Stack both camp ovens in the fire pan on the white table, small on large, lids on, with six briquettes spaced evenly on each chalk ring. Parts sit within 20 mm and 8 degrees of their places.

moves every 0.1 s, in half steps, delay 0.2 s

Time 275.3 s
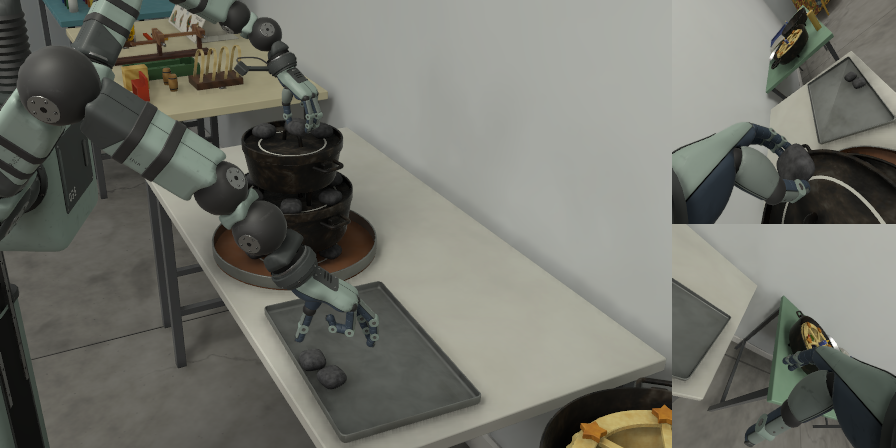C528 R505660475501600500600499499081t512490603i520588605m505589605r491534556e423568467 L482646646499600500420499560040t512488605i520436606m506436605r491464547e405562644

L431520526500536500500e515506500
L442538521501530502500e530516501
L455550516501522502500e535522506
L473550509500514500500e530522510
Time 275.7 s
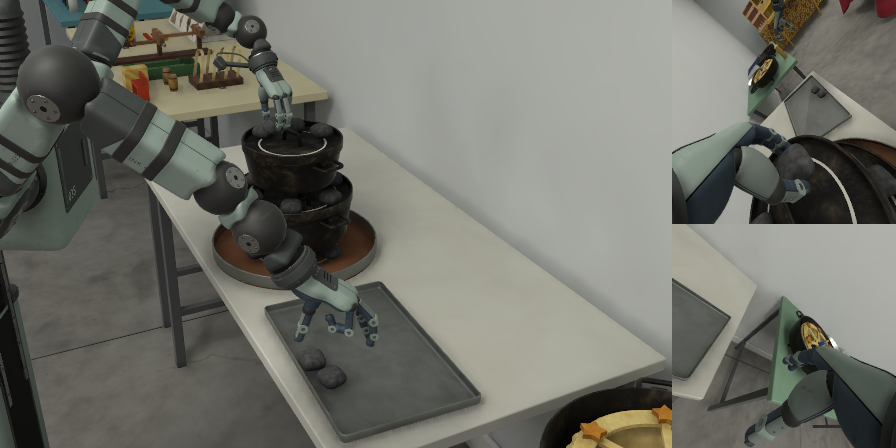C528 R505660475501600500600499499081t512490603i520588605m505589605r491534556e424568467 L468648653500600501440499580040t512488605i520436606m506436605r491464547e404563646

L486540503500506500500
L494522500
Lt502484497
hold
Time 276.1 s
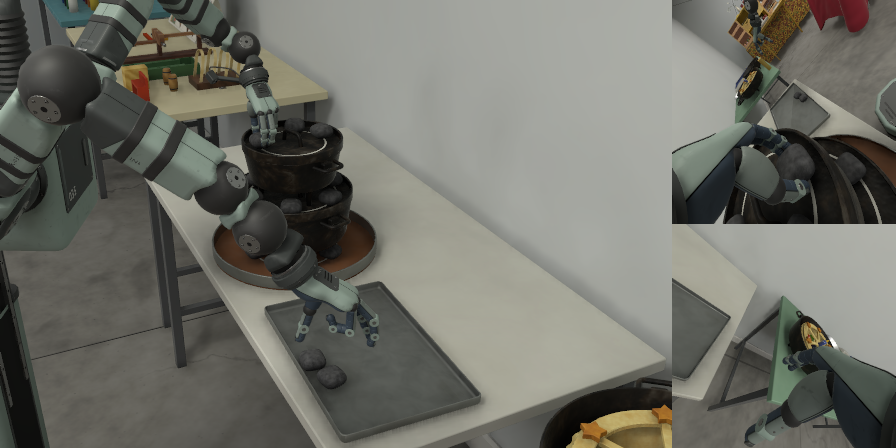C528 R505660475501600500600499499081t512490603i520588605m505589605r491534556e424568467 L462658655499600501450499587040t512488605i520436606m506436605r491464547e410567647

Lt502483497i499508498m500508498
Lt501487498i499506499m500506499
Lt500496500i500502500m500502500
L499498498t499500500i500500501m500499500
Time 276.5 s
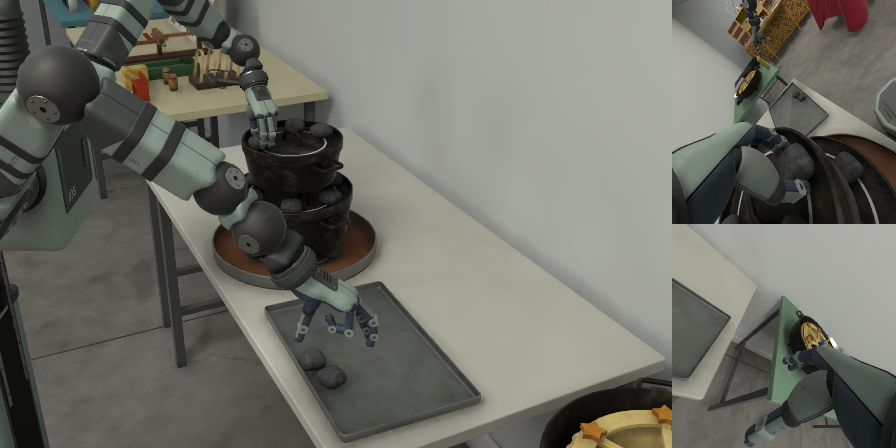C528 R505660475501600500600499499081t512490603i520588605m505589605r491534556e424568467 L461659655499600501450499586040t513488605i520436605m506436605r491464547e410567647

Lt500501500i500499500
Li500499500m500499500
Lt500501500i500499500m500499500
L499494498t500503500i500497500m500497500
L501470491t500506500i500493500m500493500r500501502
L504444477500502500500t500508500i500490500m500491500r500501504
L513440445500504500500t500510500i500489500m500489500r501501504
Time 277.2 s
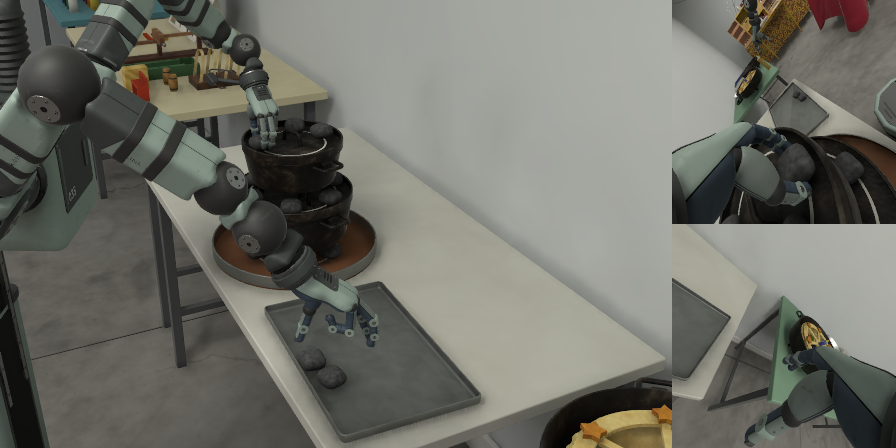C528 R505660475501600500600499499081t512490603i520588605m505589605r491534556e424568467 L462658655499600501450499586047t513491605i520433606m506432605r491464547e410567647

L521452414500506500500t500506500r501501505
L528474398500508500500r500501505
L530492393500508500500r500501504
L530510393499506498500
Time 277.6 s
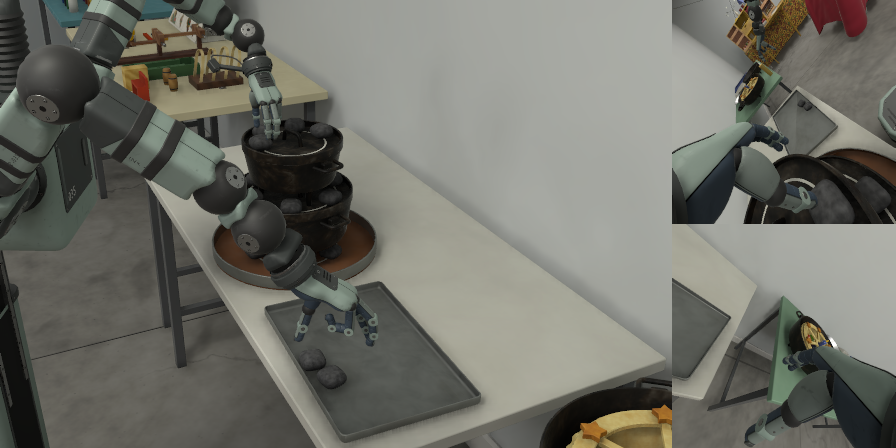C528 R504660475501600500600499499081t512490603i520589605m505589605r491534556e423568467 L465648642499600501453498588068t512501605i520421606m506421605r492466552e408561640

L529522396499506498500
L527534401500508500500
L527546405500506500500
L524560410499506498500
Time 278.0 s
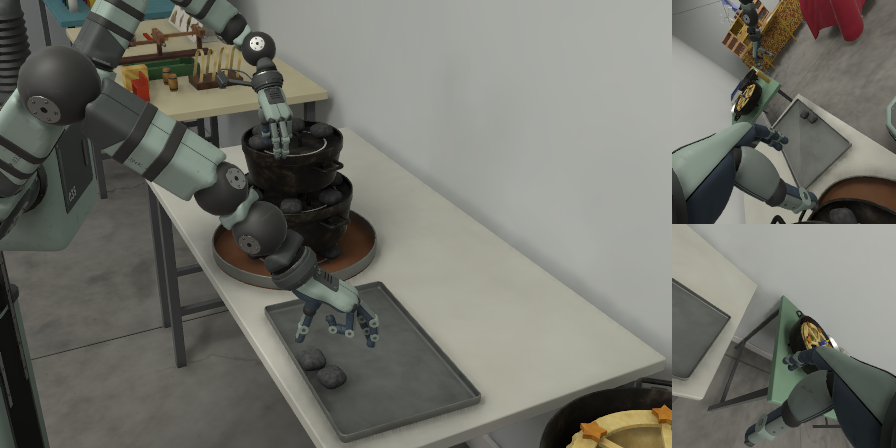C528 R505660475501600500600499499081t512490603i520589605m505589605r491534556e424568467 L472651620499600501457499590068t512501605i520420606m506420605r492466555e414558629

L523570418499506498500
L523574422500506500500
L521574423500504500500
L521574423499504498500
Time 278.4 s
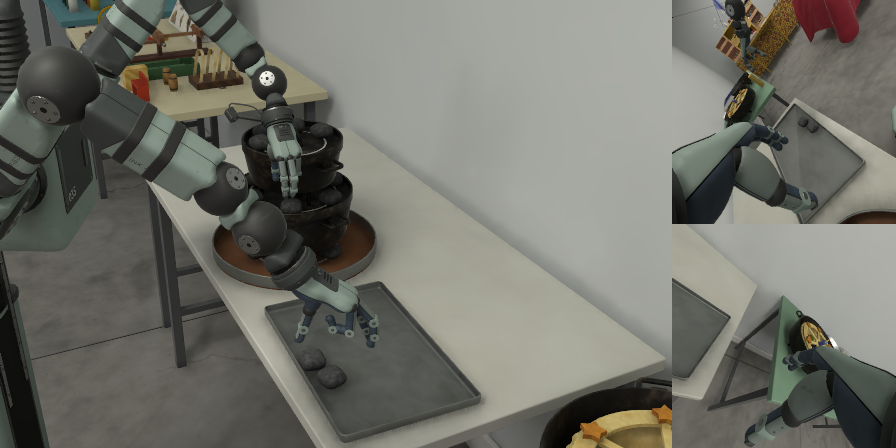C528 R505660475501600500600499499081t512490603i520589605m505589605r491534556e423568467 L477664601499600501462499592068t512501605i520420606m506420605r492466555e425563621

L521574423499506498500
L521574423499506498500
L521576425500504500500
L521576425500504500500
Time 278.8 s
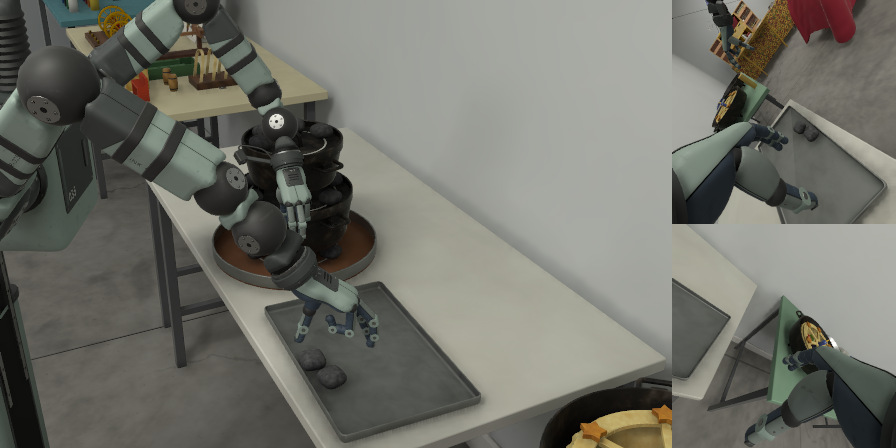C528 R505660475501600500600499499081t512490603i520589605m505589605r491534556e423568467 L482680585499600501465499594068t512501605i520420606m506420605r492466555e438573613

L521574425499506498500
L521574423499506498500
L521576425499506498500
L521574425
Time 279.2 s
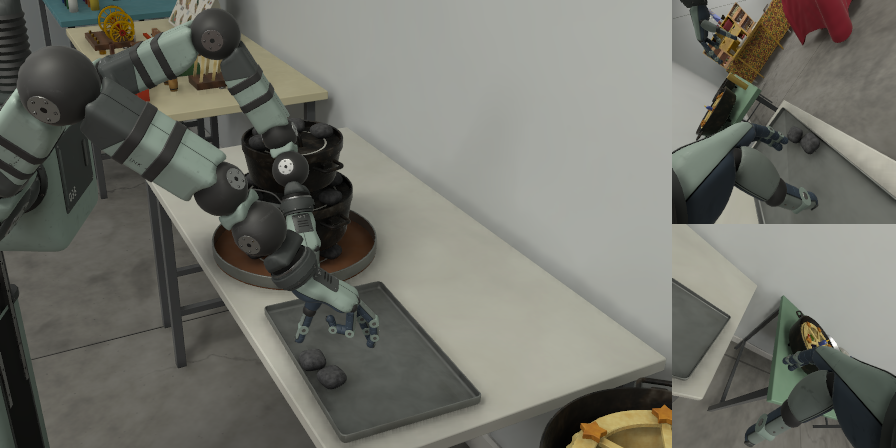C528 R505660475501600500600499499081t512490603i520588605m505589605r491534556e423568467 L486697568499600501469499595068t512501605i520420606m506420605r492466555e447587604

L521570429500504500500
L517558439500504500500
L512546454499504498500
L506524476
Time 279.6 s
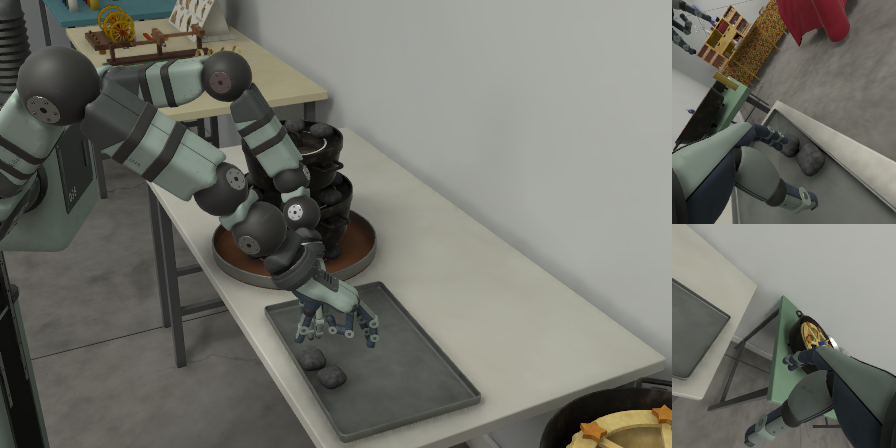C528 R505660475501600500600499499081t512490603i520588605m505589605r491534556e423568467 L491712552499600501472499596068t512501605i520420606m506420605r492466555e453604595

L500508494
L499498503
hold
hold
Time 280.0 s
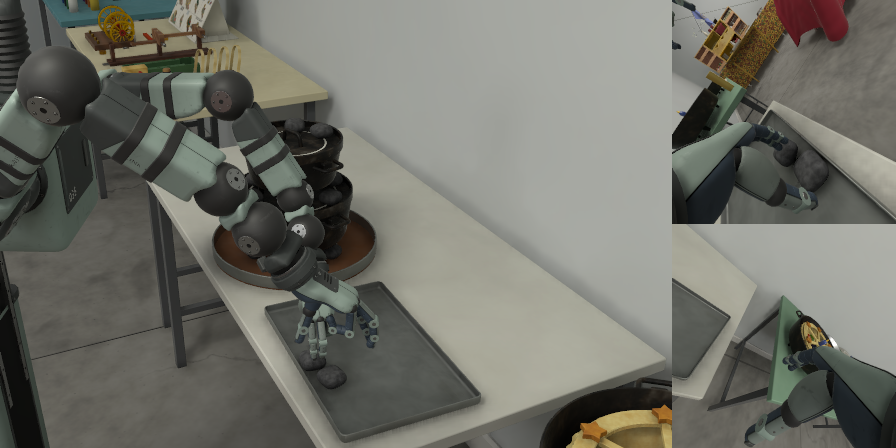C528 R505660475501600500600499499081t512490603i520588605m505589605r491534556e423568467 L492717547499600500474500596068t512501605i520420606m506420605r492466555e454612591

hold
L499512503500492500500t500497500i500501500m499503500
L497526503500484500500t500494500i500505500m499507500
L495534504500484500500t500491500i500508500m500510500
L497534503500490500500t500489500i500510500m500511500
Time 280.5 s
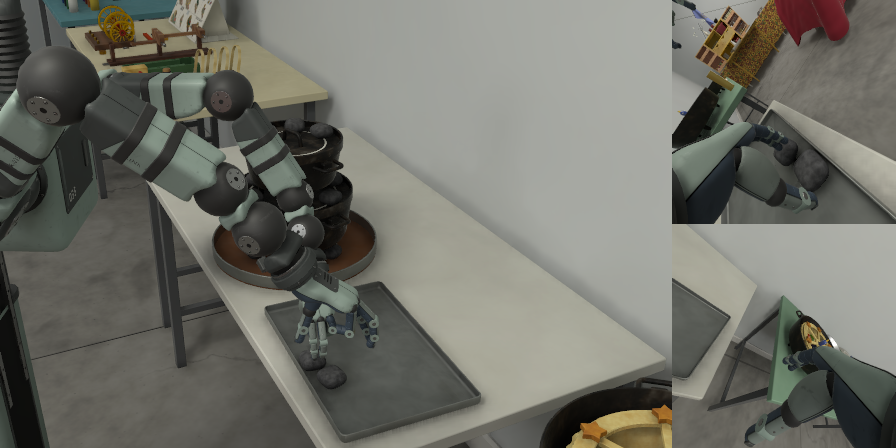C528 R505660475501600500600499499081t512490603i520589605m505589605r491534556e423568467 L492718547499600500472500596068t512501605i520421606m506421605r492466555e454612591

L499530503t500489500i500509500m500510500
L499522503t500492500i500509500m500505500
Lt500497500i500503500m500504500
Lt500501500m500501500
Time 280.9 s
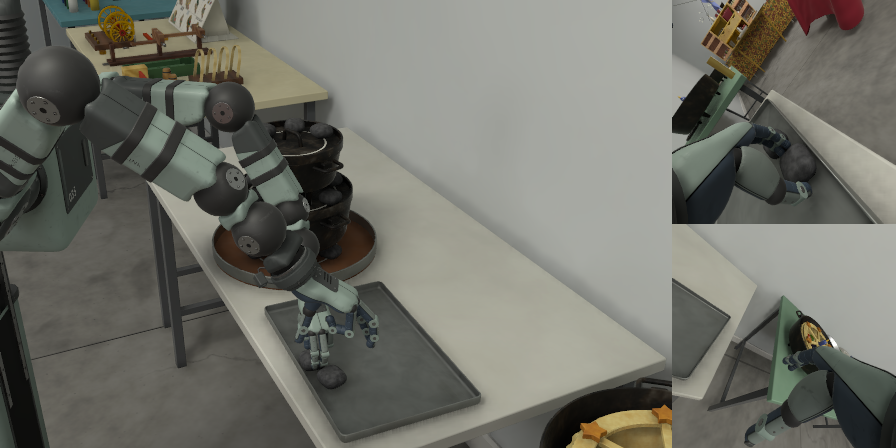C528 R505660475501600500600499499081t512490603i520588605m505589605r491534556e423568467 L492725548499600500464500593045t513489605i520431606m505433605r492466555e454618591

Lt500493499i500503499m500504499
Lt501485498i499508499m500508498r500500498
Lt501480496i499510498m500510497
Lr500500497
Lt501479495i499511498m500511497
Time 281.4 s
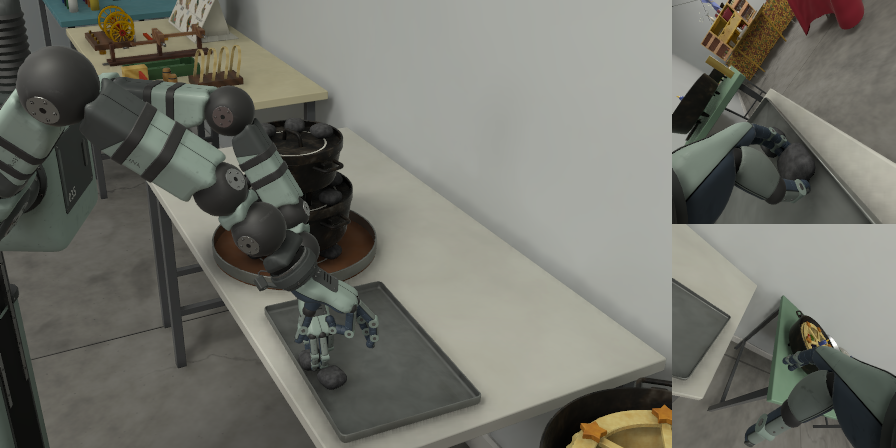C528 R505660475501600500600499499081t512490603i520588605m505589605r491534556e423568467 L492726548499600500464500593040t513487605i520435605m505435605r492466554e454619591

L497498503r500500498
L496476506500498500500t501480496r500500498
L496450512500494500500
L499420524500484500500r500500498
L497406540500476500500
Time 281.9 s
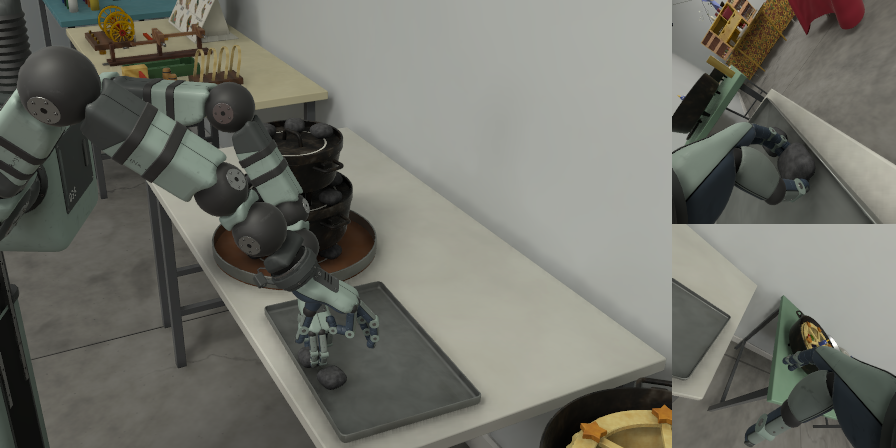C528 R505660475501600500600499499081t512490603i520588605m505589605r491534556e423568467 L492723548499600500463499593039t512487604i520435605m506435605r492466551e454617591

L497406553497468499500t502482497i499509499m499510498r500499498
L497418564498464501500t502483497r500499498
L499430567500462500500i499508499m499509498
L499438567500460500500t501484497r500499499
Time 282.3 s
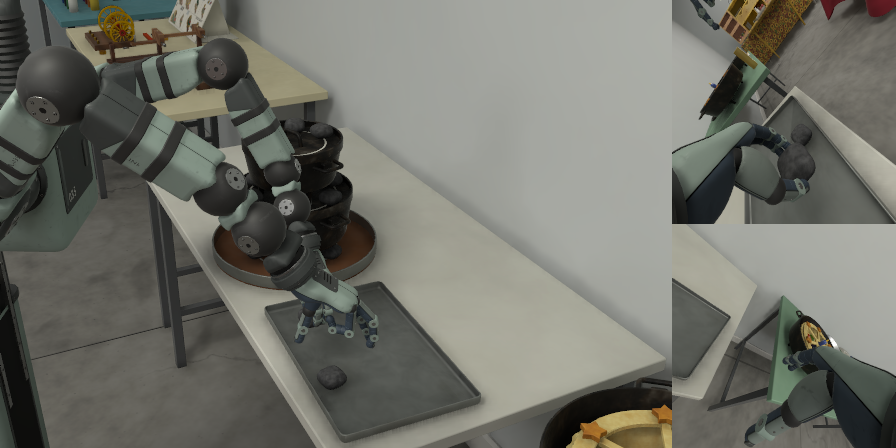C528 R504660475501600500600499499081t512490603i520589605m505589605r491534556e423568467 L492705557500600500446500584039t513487605i520435605m505436605r492466549e451598595

L498440565500460500500m500508498r500499499
L498440565500460500500t500485498i500507499
L499440567500460500500r500499499
L497442568500462500500
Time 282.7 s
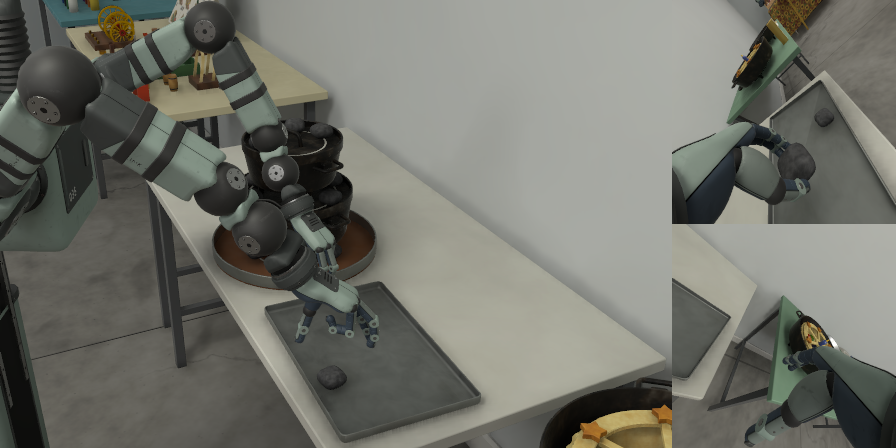C528 R505660475501600500600499499081t512490603i520588605m505589605r491534556e423568467 L493692571500600500424500565039t513487605i520435605m505436605r492465547e446583602

L496442566500462500500
L498442565500460500500t501483497
L498442565500460500500
L499442567501462502500
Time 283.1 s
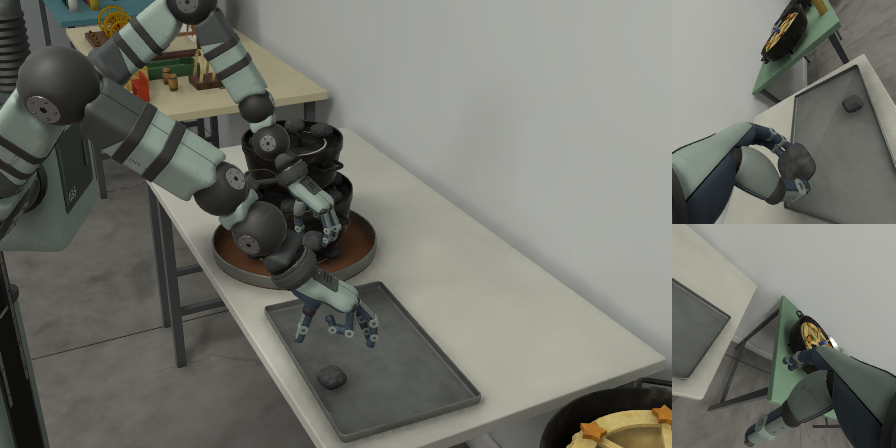C528 R505660475501600500600499499081t512490603i520588605m505589605r491534556e423568467 L493680585500600500409500541039t513487605i520435606m505436605r492464547e438572607

L499442567501462502500
L498440565500460500500
L498442565500460500500
L498442565500460500500
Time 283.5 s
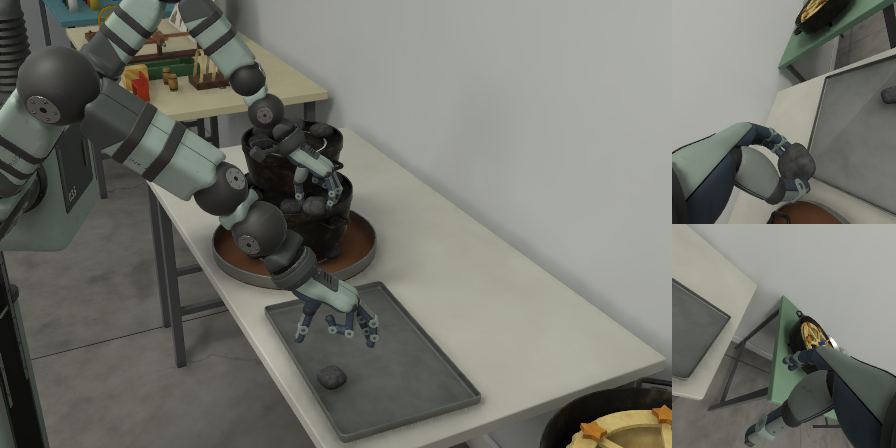C528 R505660475501600500600499499081t512490603i520588605m505589605r491534556e423568467 L494668599500600500401500513039t513487605i520435606m505436605r492464547e428563609

L499444567500460500500
L500448565502462499500
L500456565502462499500t500486498
L498464565500460500500t500489498i499506499m500507499
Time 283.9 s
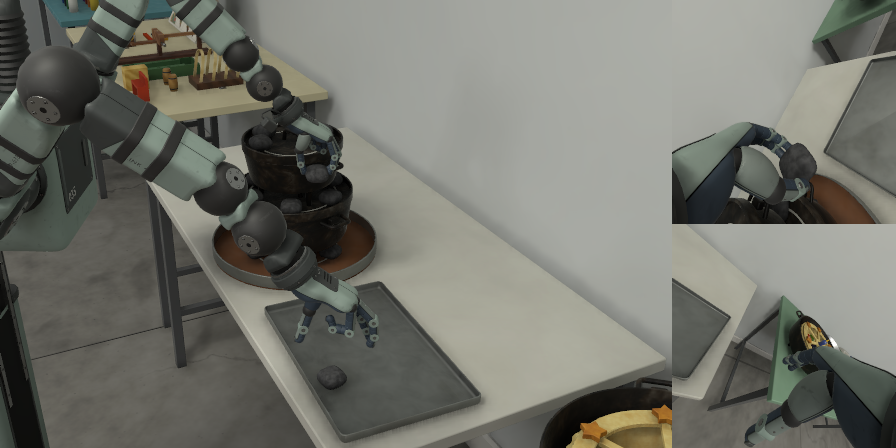C528 R505660475501600500600499499081t512490603i520588605m505589605r491534556e423568467 L494656613500600500401500484038t513486605i520436605m505436605r492464547e420557609

L499470567501460502500t500490498m500506499
L499476567501460502500t500491498i499505499
L498482565500462500500t500491499i500504500m500505499
L498490565500462500500t500490499
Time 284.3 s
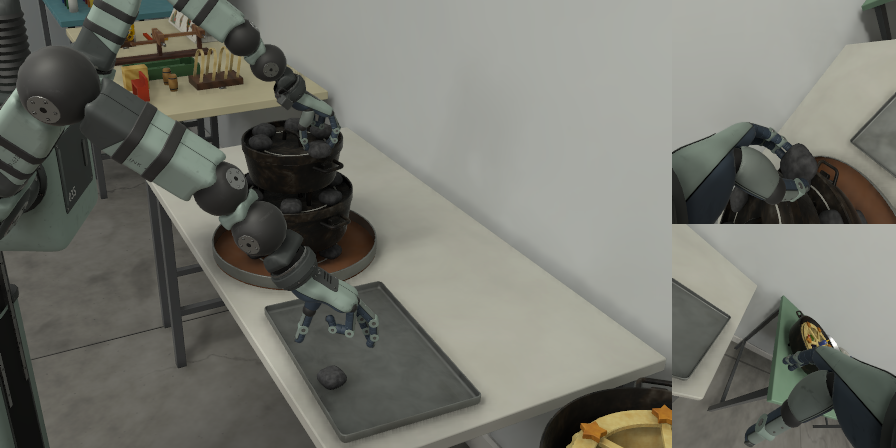C528 R505660475501600500600499499081t512490603i520589605m505589605r491534556e423568467 L494649627500600500410500456038t513486604i520436605m505436605r492464547e416555609

L498496565500460500500t501488498i500505499
L498502565500460500500i499505499
L498510565502460499500t501490498i499504499
L497520564502462499500t501491499
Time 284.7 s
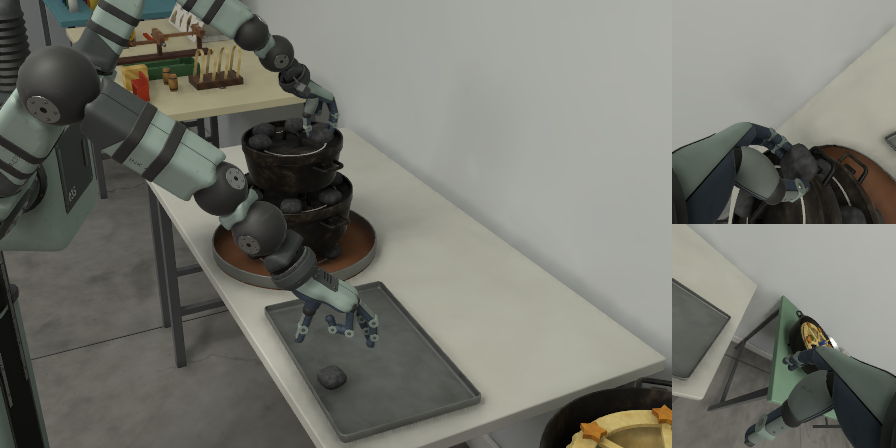C528 R505660475501600500600499499081t512490603i520588605m505589605r491534556e423568467 L495647640500600500426500432038t513486604i520436605m505436605r492464547e418556610

L496536555500468500500
L496548545500474500500t500489498i500505499m500506498
L498548527500484500500t500488498
L498538512t500486498i499506499m500507498
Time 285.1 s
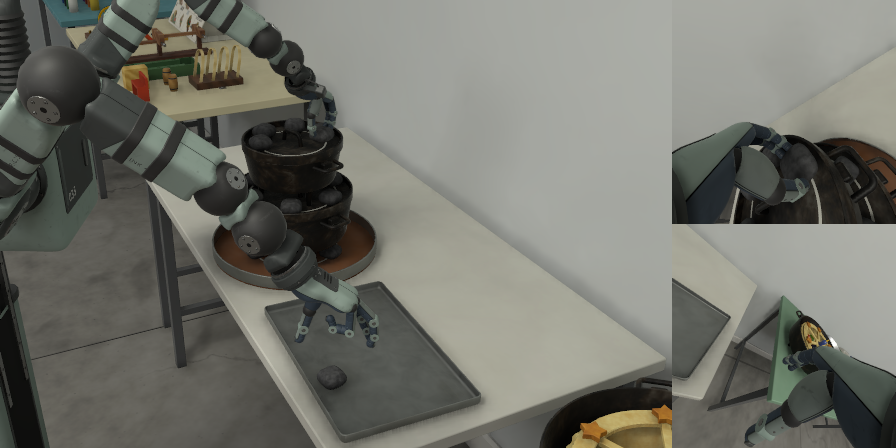C528 R505660475501600500600499499081t512490603i520588605m505589605r491534556e423568467 L495653653500600500446500416038t513487604i520436605m505436605r492464547e425561612

L498520501t501486498
L495508498500500500500
Lt501483497i500507499m499508498
hold
